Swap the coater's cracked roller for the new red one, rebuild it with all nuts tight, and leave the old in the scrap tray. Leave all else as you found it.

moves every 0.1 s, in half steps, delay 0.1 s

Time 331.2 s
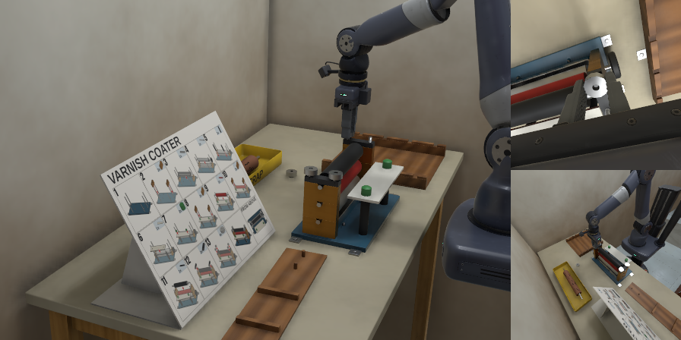C521 R561638662500600500544500590027e615533615

R502498500500450500500
R500498500500406500500
R500498500500384500500
R500500500500380500500
R502500500502378500500
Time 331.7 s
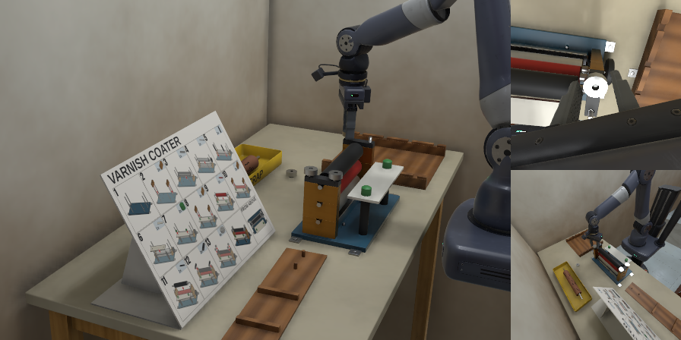C521 R561638662500600500488500599040e615533615

R502500500502380500500
R502498498500380500500
R500498498500382500500
R500500500500380500500
R502500500502380500500
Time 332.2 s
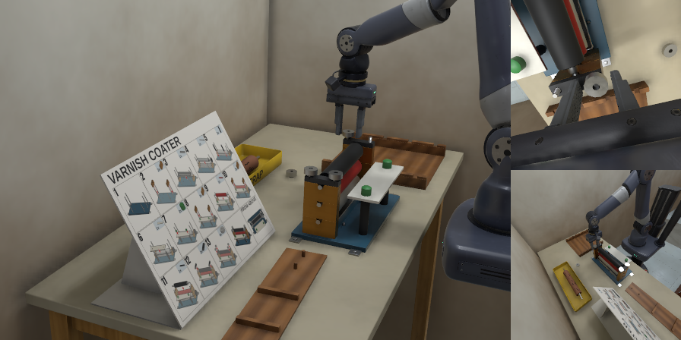C521 R561638662500600500405500531040e615533615

R502500500502378500500
R502498500500380500500
R500500500500380500500
R500500500502380500500
R502500500502378500500
